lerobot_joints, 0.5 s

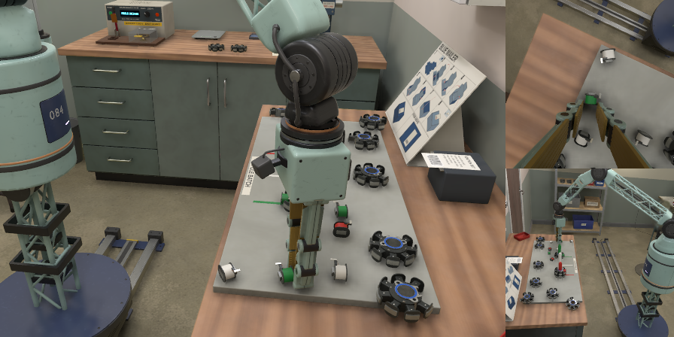R joints 31 61 79 0 40 132, 820 -481 892, 0 0 -100, -29 96 0, 31. Torso joints 262. Base. Camera 807 -1071 1384, -10 88 -46, 99 12 1
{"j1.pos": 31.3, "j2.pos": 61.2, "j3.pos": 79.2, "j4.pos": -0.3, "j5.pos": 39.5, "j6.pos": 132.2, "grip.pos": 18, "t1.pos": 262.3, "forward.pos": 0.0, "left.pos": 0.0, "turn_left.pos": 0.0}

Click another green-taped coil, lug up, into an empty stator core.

{"j1.pos": 31.1, "j2.pos": 60.3, "j3.pos": 79.4, "j4.pos": 0.0, "j5.pos": 39.9, "j6.pos": 130.5, "grip.pos": 0, "t1.pos": 262.3, "forward.pos": 0.0, "left.pos": 0.0, "turn_left.pos": 0.0}
